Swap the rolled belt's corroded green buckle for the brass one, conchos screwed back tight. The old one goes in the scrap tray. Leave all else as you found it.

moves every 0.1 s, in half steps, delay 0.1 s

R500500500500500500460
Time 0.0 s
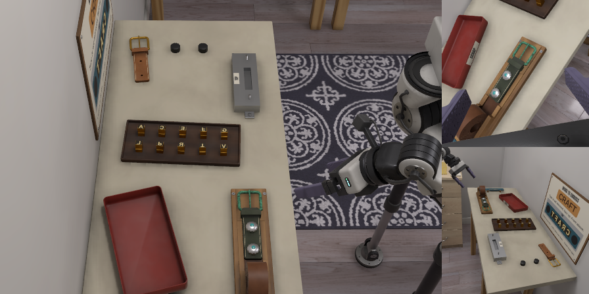C550 R549753440436571530564528572110e648777410

R487504495488512498460
R468510490470528495460
R446518484450550489500
R431522478439568487500
R422524474436580484460e405404468
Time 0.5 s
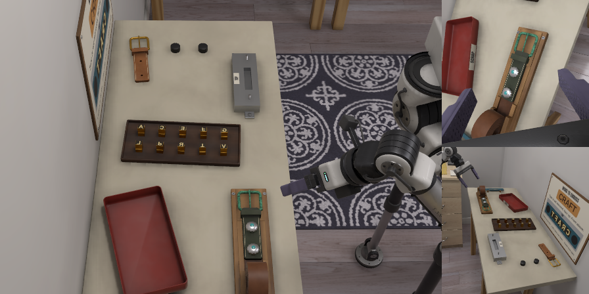C550 R542756437447581526580538545089e640771405

R420524473439586481460
R423524472444590478465e422366491
R423530472450594474500e418370502
R435540473457592473500e422384513
R453558482466592472500e427416517
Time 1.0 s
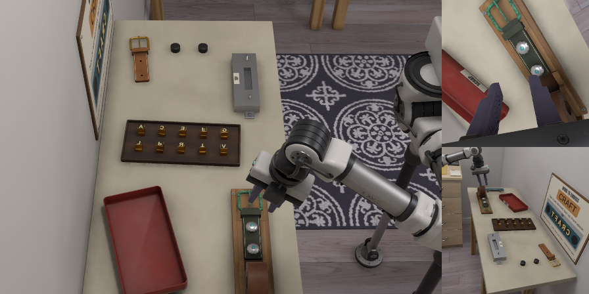C550 R523762431479597511588523458032e617744401

R475560486475576475500e445446515
R492548493484556481500
R500530496492532488500
R501514498496514494500
hold
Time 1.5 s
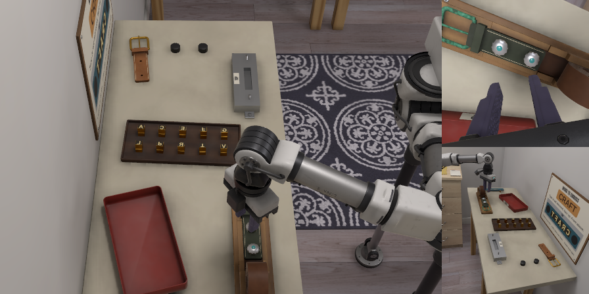C550 R518774428500600500557500418032e604733404

hold
hold
R508516490500512500500
R515532482500526500500e526508495
R520552476500538500500e536506495
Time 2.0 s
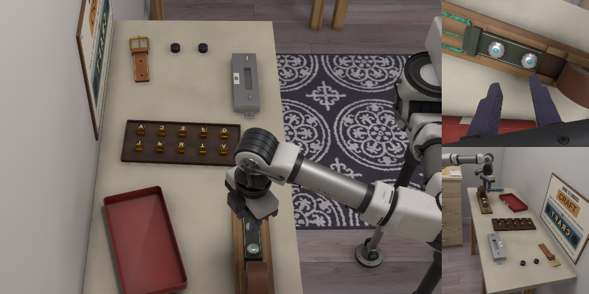C550 R519776427500600500552500414032e604734404

R520560476499542502500e534516494
R513564484500540500500
R505558493500536500500
R500544500500524500500
R500528500500510500493
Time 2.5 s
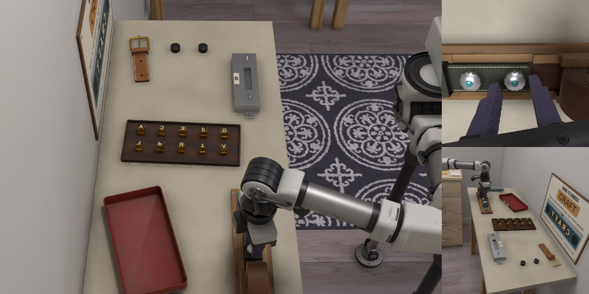C550 R522790423500600500521500402032e610740402

R500514500500502500500
hold
hold
hold
R501500498500500500493
